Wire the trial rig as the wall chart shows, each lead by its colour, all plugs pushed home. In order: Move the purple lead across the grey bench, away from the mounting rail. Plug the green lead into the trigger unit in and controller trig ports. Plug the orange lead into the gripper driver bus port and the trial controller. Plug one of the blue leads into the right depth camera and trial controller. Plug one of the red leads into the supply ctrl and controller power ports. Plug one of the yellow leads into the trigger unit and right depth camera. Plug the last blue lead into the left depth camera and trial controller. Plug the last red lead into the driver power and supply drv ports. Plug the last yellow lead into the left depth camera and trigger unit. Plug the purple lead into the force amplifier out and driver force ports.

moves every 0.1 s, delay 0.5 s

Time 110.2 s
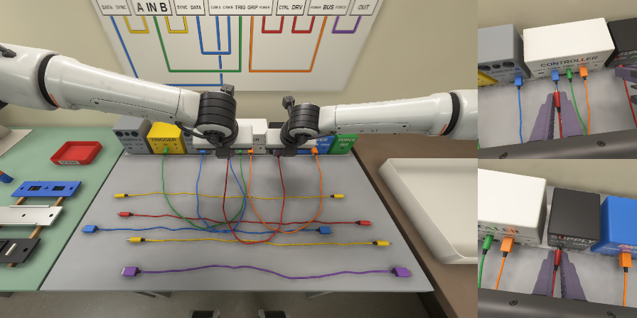C548 R535612363500587550600500499012e597528296 L492597348501586551600499500011e421516300 E500548

R501499509
R501499510
R501499511502500500500
R501499510
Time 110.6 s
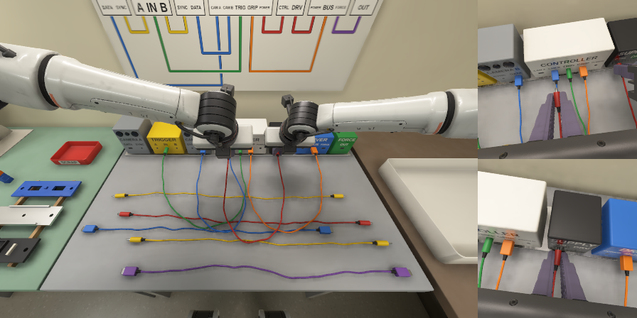C548 R535612364500587549600500500012e597528297 L492597348501586551600499500011e421516300 E500548

R501499512
R501499514
R500501501501500500500
R500500501502500500500
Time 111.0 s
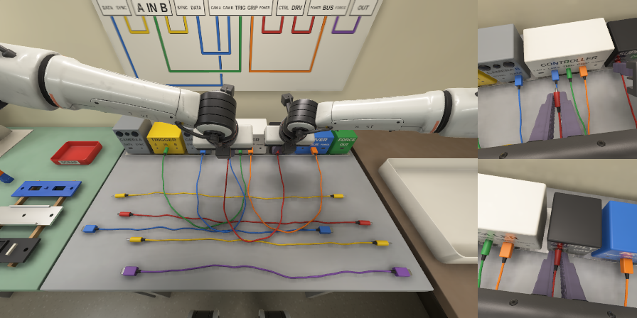C548 R535612366500587549600500500012e596528298 L492597348501586551600499500011e421516301 E500548

hold
R500500502
hold
hold
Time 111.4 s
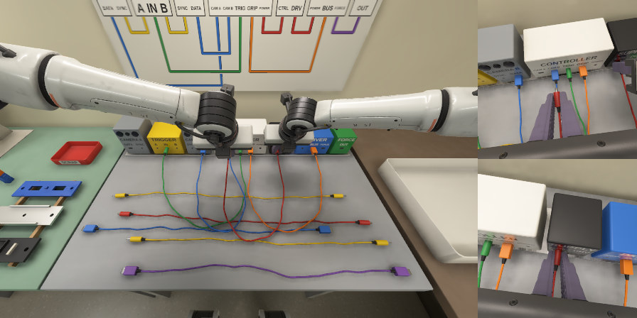C548 R535612367500588548600500500012e596528298 L492596348501586552600499500011e421516301 E500548

R500499502502500500500
R501499501
hold
hold
